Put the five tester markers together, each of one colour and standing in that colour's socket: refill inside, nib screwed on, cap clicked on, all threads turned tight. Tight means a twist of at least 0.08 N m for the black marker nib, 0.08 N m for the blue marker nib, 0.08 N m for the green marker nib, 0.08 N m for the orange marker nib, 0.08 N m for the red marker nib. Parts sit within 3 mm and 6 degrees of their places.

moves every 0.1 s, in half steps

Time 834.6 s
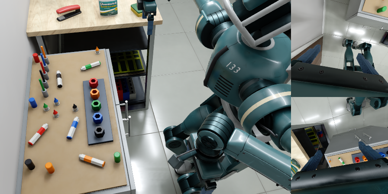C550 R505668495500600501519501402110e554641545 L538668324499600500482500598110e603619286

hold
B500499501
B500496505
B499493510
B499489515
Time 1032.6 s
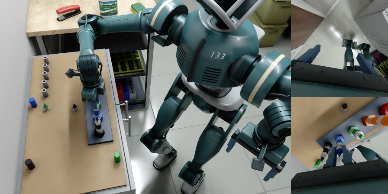C550 R456702408500600500517500599018e446663481 L576668332500600499429500570110e651618339

R498500499501538503500
R498500499501544503500
R498500499499572502500
R497500501499592502500
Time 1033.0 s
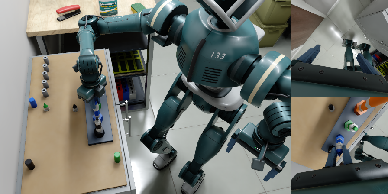C550 R456702407500600500559500580018e446664480 L576668332500600499429500570110e651618339

R499500502499564502500
R500500500499524502500
hold
hold
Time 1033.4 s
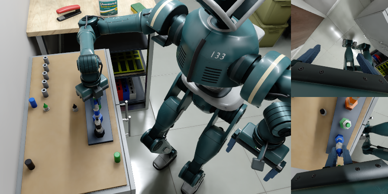C550 R456702408500600500574500567018e446664480 L576668332500600499429500570110e651618339

R498500499502450501510
R498500499502400501506
R500500500500384500500
R502500501500382500500e498488504
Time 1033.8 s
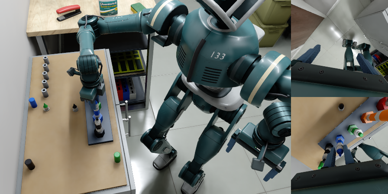C550 R456702407500600500513500599024e446664480 L576668332500600499429500570110e651618339

R502500501500382500500
R500500500500382500500
R499500502500380500500
R500500500500380500500
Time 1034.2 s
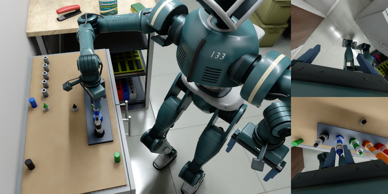C550 R456702408499600500430499572024e445662481 L576668332500600499429500570110e651618339

R502500501500382500500
R500500500501382498500
R500500500501382498500
R501500498500380500500
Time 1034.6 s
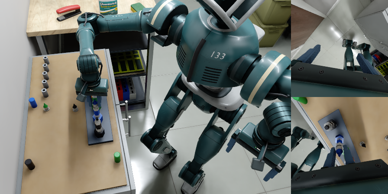C550 R456702408500600500401500490024e445661481 L576668332500600499429500570110e651618339

R500500500500382500500
R500500500500382500500
R500500500500382500500e498488504
R500500500500384500500
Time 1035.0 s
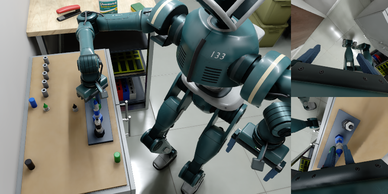C550 R456702408499600500445500416024e445660481 L576668332500600499429500570110e651618339

R500500500500380500500
R500500500503380499500
R499500502503384499500
R500500500500384500500
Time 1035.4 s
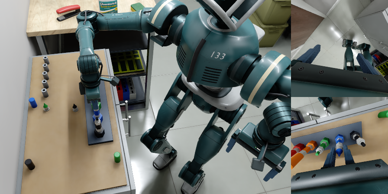C550 R456702408500600501532501405024e445659481 L576668332500600499429500570110e651618339

R500500500500382500500
R500500500500382500500
R500500500501382498500
R500500500501390498500
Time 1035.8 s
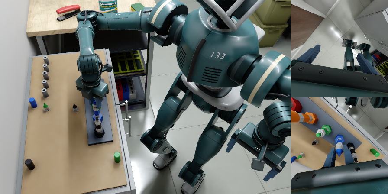C550 R456702408500600500594500465024e445658481 L576668332500600499429500570110e651618339

R500500500500432500500
R500500500500476500500
hold
hold
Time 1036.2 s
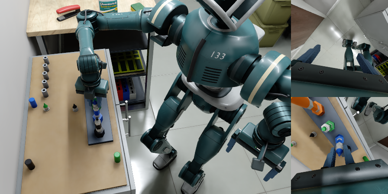C550 R456702408500600500599500485024e445658481 L576668332500600499429500570110e651618339

R500500500500518500490
R500502500499540502500
R500502500499572502500
R500500500500602500500e499496502
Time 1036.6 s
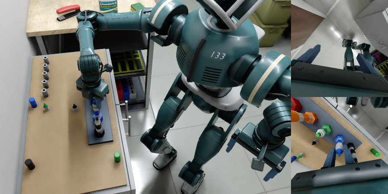C550 R456702408499600500585501447024e445659481 L576668332500600499429500570110e651618339

R500500500500616500500
R500500500500618500500
R500500500500618500500
R500500500500618500500
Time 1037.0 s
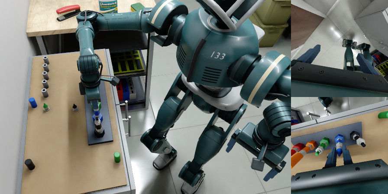C550 R456702408500600501512501401018e445659481 L576668332500600499429500570110e651618339

R500500500499618502494
R500500500499620502500
R500500500499620502500
R500500500500618500500
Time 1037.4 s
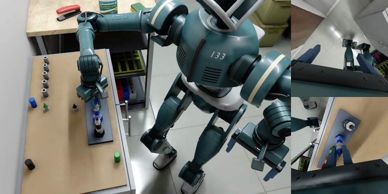C550 R456702408500600501429500429018e445660481 L576668332500600499429500570110e651618339

R500500500499618502500
R500500500499618502500e500498500
R500500500499616502500
R498500499499618502500
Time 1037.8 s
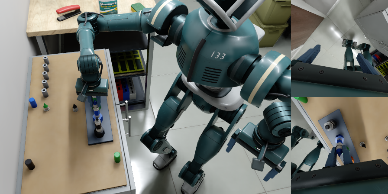C550 R456702408500600500401500511018e445661481 L576668332500600499429500570110e651618339

R498500499499620502500
R498500499499620502500
R498500499499618502500
R500500500499618502500
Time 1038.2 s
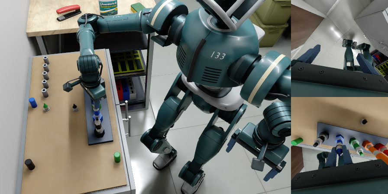C550 R456702408500600500447500585018e445662481 L576668332500600499429500570110e651618339

R500500500499618502500
R498500499499618502500
R498500499500620500500e500500500
R500500500500620500500
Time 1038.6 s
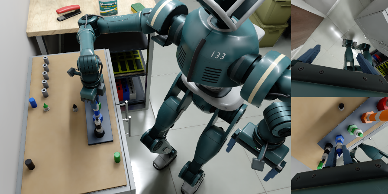C550 R456702408500600500534500594018e446663481 L576668332500600499429500570110e651618339

R500500500499618502500
R500500500499608502500
R500500500500568500500
hold
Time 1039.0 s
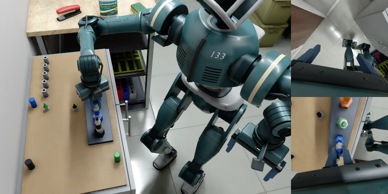C550 R456702408500600500583500556018e446664480 L576668332500600499429500570110e651618339

R500500500500504500500
hold
hold
R500500500500452500510
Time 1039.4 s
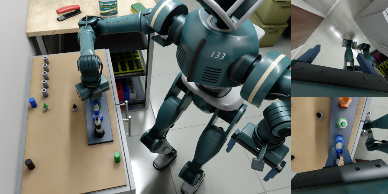C550 R456702408500600500581500559018e446664480 L576668332500600499429500570110e651618339

R500500500500404500506
R500500500500390500500
R500500500500388500500
R500500500500388500500
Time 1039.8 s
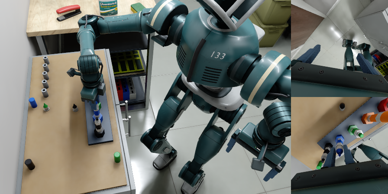C550 R456702408500600500510500599024e446663481 L576668332500600499429500570110e651618339

R500498500500388500500
R500500500502388501500
R500500500502386501500
R500500500501388498500e497488505
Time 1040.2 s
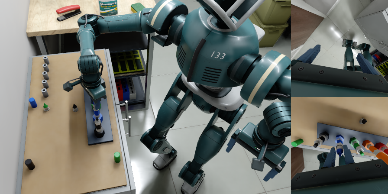C550 R456702408499600500431499573024e446663481 L576668332500600499429500570110e651618339

R499500502501388498500
R500500500500388500500
R501500498500388500500
R500500500500390500500
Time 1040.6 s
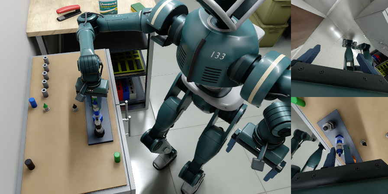C550 R456702408499600500400499497024e445661481 L576668332500600499429500570110e651618339

R500500500500388500500
R500500500501388498500
R500500500501386498500
R500500500500388500500
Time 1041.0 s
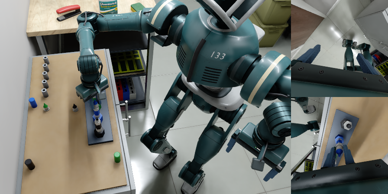C550 R456702408500600500429500429024e445660481 L576668332500600499429500570110e651618339

R500500500500390500500
R500500500500388500500
R500500500500388500500
R500500500500386500500
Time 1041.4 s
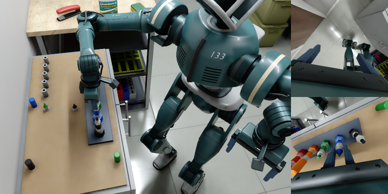C550 R456702408499600500517500401024e445660481 L576668332500600499429500570110e651618339

R500500500500388500500e499490497
R500500500502388501500
R499500502502388501500
R500500500501388498500
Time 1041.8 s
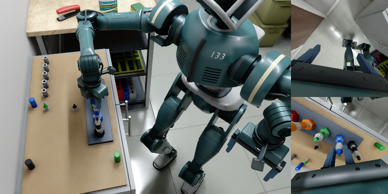C550 R456702408499600500585501448024e445658481 L576668332500600499429500570110e651618339

R500500500501396498500
R500500500500436500500
R500500500500478500500
hold
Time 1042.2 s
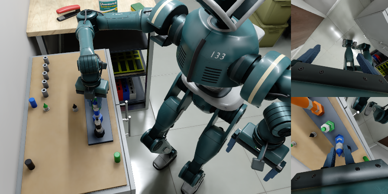C550 R456702408500600500599500485024e445658482 L576668332500600499429500570110e651618339

hold
R500500500500518500490
R500502500500538500500
R500502500500572500500
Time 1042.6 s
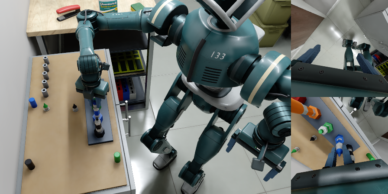C550 R456702408500600500594500465018e445658482 L576668332500600499429500570110e651618339

R500502500500604500500
R500502500500616500500
R500502500500618500494e500498500
R500502500499618502500
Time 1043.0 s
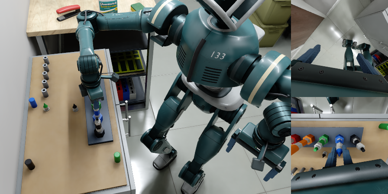C550 R456702408500600500533500406018e445659481 L576668332500600499429500570110e651618339

R500502500499614502500
R500502500500586500500
R498502499500556500500
R500502500500542500500
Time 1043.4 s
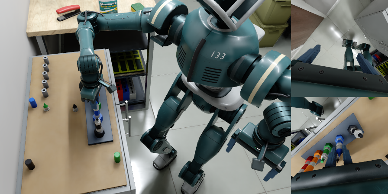C550 R456702408500600500476500403018e445659481 L576668332500600499429500570110e651618339

R500502500500538500500
R500502500500538500500
R500502500500544500500
R500502500499572502500
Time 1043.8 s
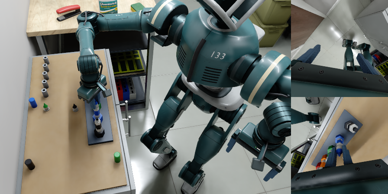C550 R456702408500600500444500417018e445660481 L576668332500600499429500570110e651618339

R500502500499602502500
R498500499500614500500
R498500499500618500500
R500500500499618502500e500500500
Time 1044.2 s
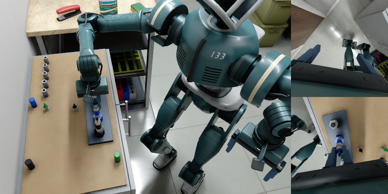C550 R456702408500600500401500489018e445661481 L576668332500600499429500570110e651618339

R500500500499618502500
R500500500500618500500
R498500499500618500500
R500500500499620502500
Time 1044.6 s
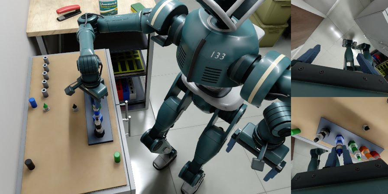C550 R456702408500600500429500571018e445662481 L576668332500600499429500570110e651618339

R500500500499618502500
R498500499500618500500
R498500499500618500500
R500500500501618503500e499498497
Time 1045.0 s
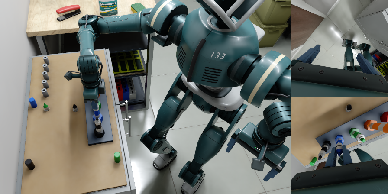C550 R456702408500600500511500599018e446664481 L576668332500600499429500570110e651618339

R500500500499620502500
R500500500500620500500
R500500500500610500500
R500500500500570500500
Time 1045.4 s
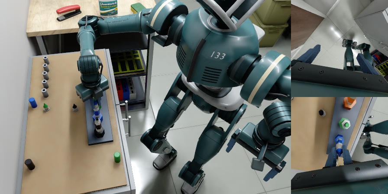C550 R456702408500600500581500559018e446664480 L576668332500600499429500570110e651618339

hold
hold
hold
R500500500500454500510
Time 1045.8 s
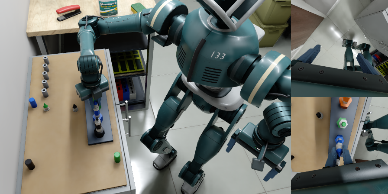C550 R456702408500600500581500559019e446664481 L576668332500600499429500570110e651618339

R500500500500406500506
R500500500500388500500
R500500500500390500500
R500500500500390500500
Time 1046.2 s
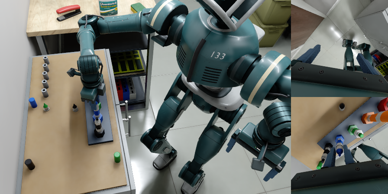C550 R456702408500600500511500599024e446664481 L576668332500600499429500570110e651618339

R500500500500388500500
R500500500502388501500
R500500500502388501500
R500500500500388500500
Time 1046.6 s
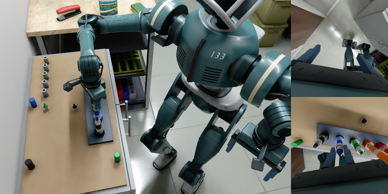C550 R456703408499600500433499574024e445663481 L576668332500600499429500570110e651618339

R500500500501388498500
R500500500501388498500e497488505
R500500500500388500500
R500500500500388500500
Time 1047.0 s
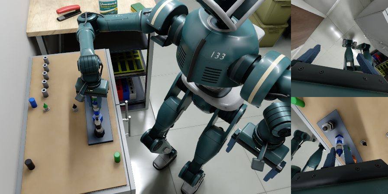C550 R456702408499600500400499498024e445661481 L576668332500600499429500570110e651618339

R500500500500388500500
R500500500501390498500
R500500500501390498500
R500500500500388500500
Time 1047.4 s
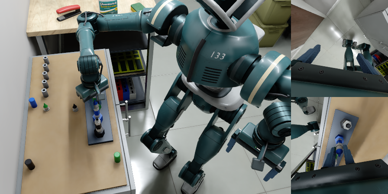C550 R456703408500600500435500424024e445660481 L576668332500600499429500570110e651618339

R500500500500388500500
R500500500500388500500
R500500500500386500500
R500500500500388500500
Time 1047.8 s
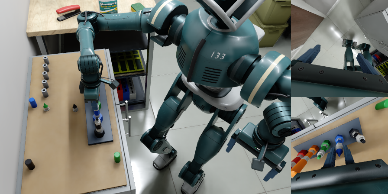C550 R456703408499600500515500401024e445660481 L576668332500600499429500570110e651618339

R500500500501390498500
R500500500503390499500e498490499
R500500500502394501500
R500500500500434500500
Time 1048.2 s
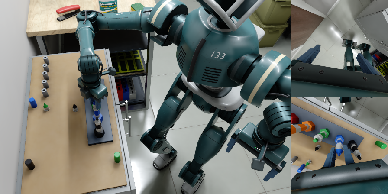C550 R456703408499600500580501440024e445658481 L576668332500600499429500570110e651618339

R500500500500478500500
hold
hold
R500500500500518500489
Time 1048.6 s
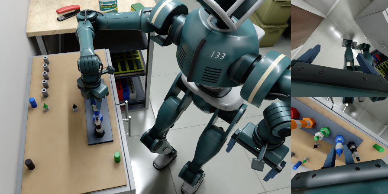C550 R456702408499600500581501442022e445658481 L576668332500600499429500570110e651618339

R500502500500538500500
R500502500500570500500
R500502500500598500500
R500502500500610500492
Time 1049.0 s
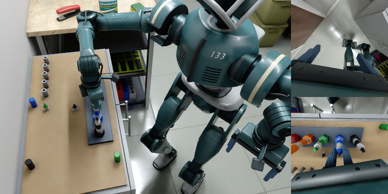C550 R456702408500600501545501410018e445659481 L576668332500600499429500570110e651618339

R500502500499612502500
R500502500499614502500
R500502500500614500500
R500502500500612500500
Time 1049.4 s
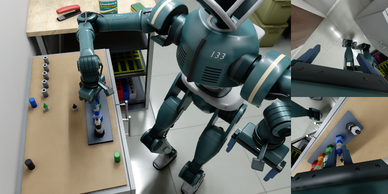C550 R456703408500600501452500412018e445660481 L576668332500600499429500570110e651618339

R500502500499612502500e500500500
R500502500499612502500
R500502500500612500500
R498502499500612500500
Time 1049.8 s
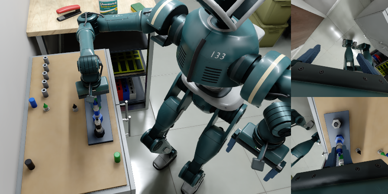C550 R456703408500600501402500478018e445661481 L576668332500600499429500570110e651618339

R500502500499612502500
R500500500499614502500
R498500499499612502500
R498500499500612500500e500500500
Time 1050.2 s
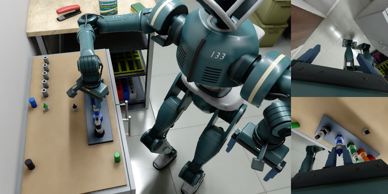C550 R456703408500600500420500559018e445662481 L576668332500600499429500570110e651618339

R500500500500612500500
R500500500499614502500
R500500500499612502500
R498500499500614500500
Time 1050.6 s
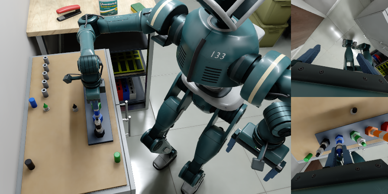C550 R456703408499600500492500600018e446663481 L576668332500600499429500570110e651618339

R500500500500614500500
R500500500500614500500
R500500500500606500500
R500500500500568500500
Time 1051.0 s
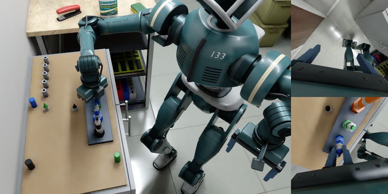C550 R456703408500600500564500576019e446665481 L576668332500600499429500570110e651618339

R500500500500526500500
hold
hold
R500500500500502500522
hold
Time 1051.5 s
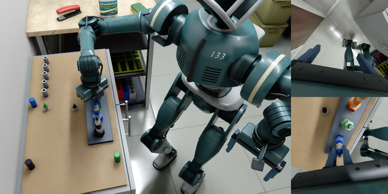C550 R456703408500600500568500573019e446665481 L576668332500600499429500570110e651618339

hold
hold
hold
hold
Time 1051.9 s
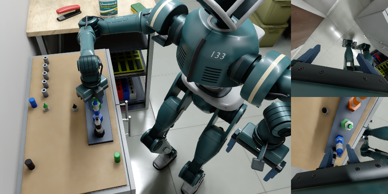C550 R456703408500600500569500573040e446665481 L576668332500600499429500570110e651618339

R500484500e496486498
R500456500e492464498
R495448502499496502500e493460496
R485462503500492504500e495474504
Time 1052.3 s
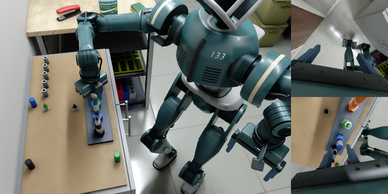C550 R456695408499600500568501574040e445659480 L576668332500600499429500570110e651618339

R458486511500482509500
R422512522500470513500
R398528529499460518500
R389534533500456521500
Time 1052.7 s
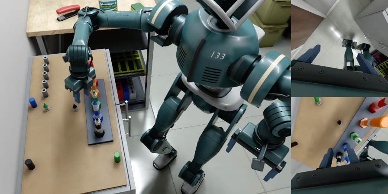C550 R441696412490599498551507586040e445657487 L576668332500600499429500570110e651618339

R383536535503456524500
R384534533506456523500
R383534532506456523500
R384534533507458524500
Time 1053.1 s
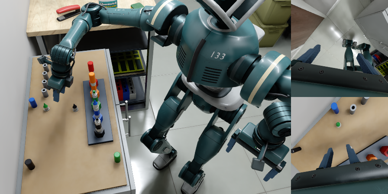C550 R415704419474597495518510598040e447658495 L576668332500600499429500570110e651618339

R383534535509458525500
R384532533510458524500
R401534528511464522500
R435536519508476515500
